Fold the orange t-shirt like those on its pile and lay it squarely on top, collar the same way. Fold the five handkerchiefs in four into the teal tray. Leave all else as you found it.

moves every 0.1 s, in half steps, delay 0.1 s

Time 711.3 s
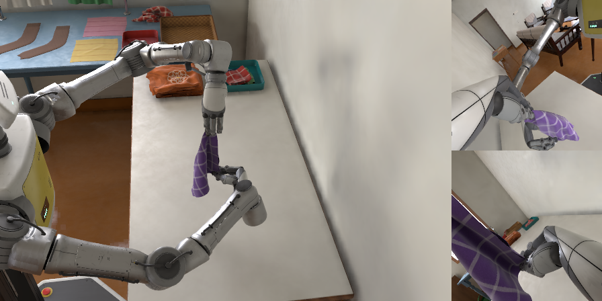C543 R501780523419528552554500584000t518545635i527555636m506552636r489551631e467757414 L496729519500600500501500600000t518454635i522442637m506447635r489449631e431709589

Rt503524490i496483493 Lt503474489
Rt503524490 Lt503474489
Rt503524490 Lt503474489
Rt503524490i492487495 Lt503474489
Rt503524490 Lt503474489
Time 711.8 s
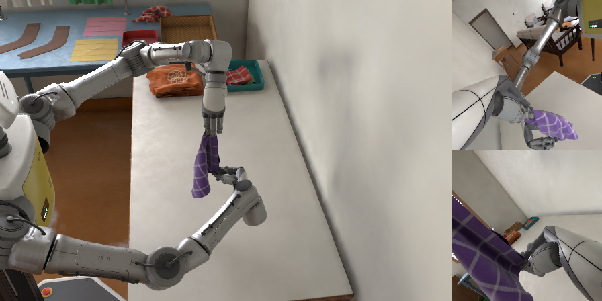C543 R501780523419528552554500584000t518545635i529553635m506552636r489551631e467757414 L496729519500600500501500600000t518454635i522442637m506447635r489449631e431709589

Rt503524490i493486494 Lt503474489
Rt503524490i496484493 Lt503474489
Rt503524490 Lt503474489
Rt503524490 Lt503474489
Rt503524490i493488495 Lt503474489
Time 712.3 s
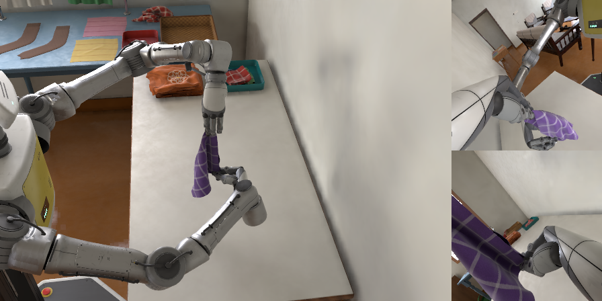C543 R501780523419528552554500584000t518545635i528552635m506552636r489551631e467757414 L496729519500600500501500600000t518454635i522442637m506447635r489449631e431709589

Rt503524490 Lt503474489
Rt503524489i494487494 Lt503474489
Rt503524490i495485494 Lt503474489
Rt503524490 Lt503474489
Rt503523490 Lt503474489
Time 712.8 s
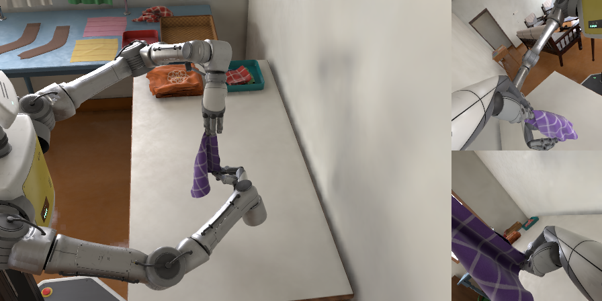C543 R502780523419528552554501584000t518545635i523557636m506551635r489551631e467757414 L496729519500600500501500600000t518454635i522442637m506447635r489449631e431709589

Rt503524489i498481492 Lt503474489
Rt503524490 Lt503474489
Rt503525489 Lt503474489
Rt503525489m500496498 Lt503474489
Rt503525489 Lt503474489
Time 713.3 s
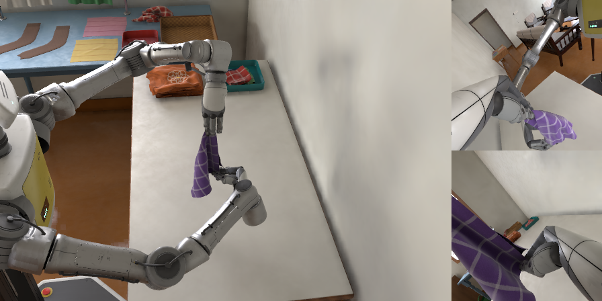C543 R501779523419528552554500584000t517544635i518558636m506548634r489551631e467757414 L496729520500600500501500600000t518454635i522442637m506447635r489449631e431709589

Rt503525489 Lt503474489
Rt503525490 Lt503474489
Rt503525490 Lt503474489
Rt503525490 Lt503474489
Rt503525490 Lt503474489
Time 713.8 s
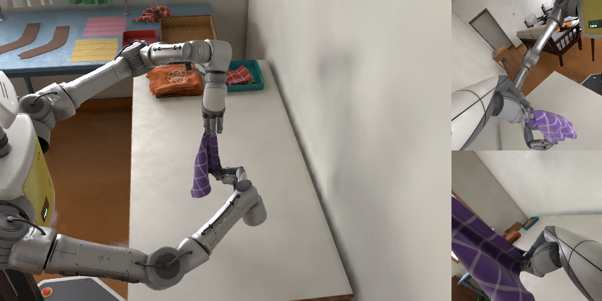C543 R501779523419528552554500584000t517545635i518558636m506548634r489551631e467757414 L496729519500600500501500600000t518454635i522442637m506447635r489449631e431709589

Rt503525489 Lt503474489
Rt503525489 Lt503474489
Rt503525489 Lt503474489
Rt503525489 Lt503474489
Rt503525489 Lt503474489
Rt503525490 Lt503474489
Rt503525490 Lt503474489
R497496494500502498500t503525490 L496496500t503474489
R496494486495504493500t503525489 L493498505t503474489
R493492479491508489500t503525489 L489498509500498500500t503474489
R491488473488512483500t503525489e507474439 L486500514500496500500t503474489
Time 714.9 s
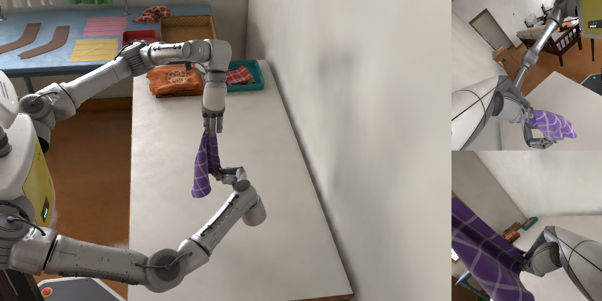C543 R501779521421532553556501583000t517545635i518558636m506548634r489551631e467756408 L495729520500600500501500600000t518454635i522442637m506447635r489449631e430709590

R490488469488514481500t503525489e508462433 L484502518498496500500t503474489
R490486469487514479500t503525489e506456437 L484502518498496500500t503474489
R488486469485514480500t503525489 L486504518498496500500t503474489
R488484471484514482500t503525489 L486504518498496500500t503474489
R489484473484514484500t503525489 L486506518498496500500t503474489
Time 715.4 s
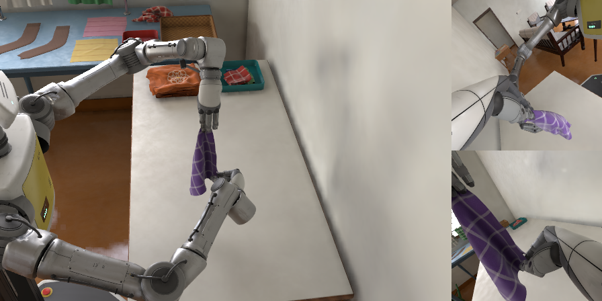C543 R500777515434550556565500576000t518545635i518558636m506548634r489551631e469746393 L492730525500600498497502600000t518454635i522442637m506447635r489449631e426710595

R487482473484514484500t503525490 L486506518500496500500t503474489e484500514
R487480473482514482500t503525490 L486508518500496500500t503474489
R489478475482514482500t503525490 L486510516498496500500t503473489
R487478477482514484500t503525489 L486512516498496500500t503473489
R483480478482514486500t503525489 L486512514498496500500t503473489
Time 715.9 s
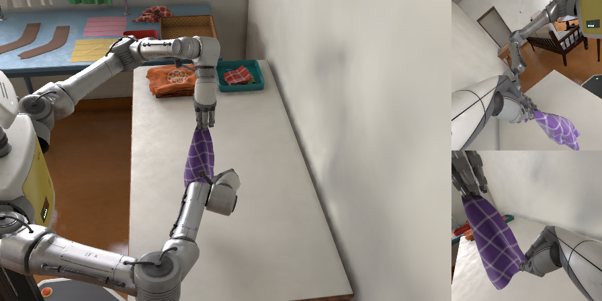C543 R498774507451568555575500566000t517545635i518558636m506548634r489551631e469720383 L489733530500600497493503600000t518454635i522442637m506447635r489449631e420711600

R483480478482514486500t503525489e494478487 L488512514498496500500t503474489
R485478480482514486500t503525489e494488485 L488514514498496500500t503474489
R486476482482514486500t503525489e495484493 L487516512498496500500t503474489
R486478484480514486500t503525489e498482500 L487516512498494500500t503474489
R486474486480514486500t503525489e499472506 L487514512t503474489
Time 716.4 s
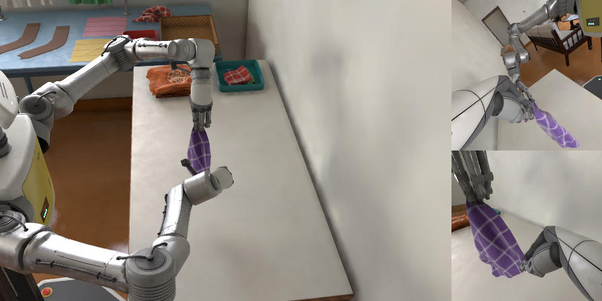C543 R495769501469583547583500555000t517545635i518558636m506548634r489551631e467712378 L486737534500600495489505599000t518454635i522442637m506447635r489449631e415714604

R486474486478514489500t503525489 L485518512498496498500t503474489
R486476486478514489500t503525489 L487518510498496498500t503474489
R484474486479514491500t503525489 L489518507498496500500t503474489
R484474488477514491500t503525489 L489518505498496500500t503474489
R487474490477514491500t503525489 L488520503498496500500t503474489
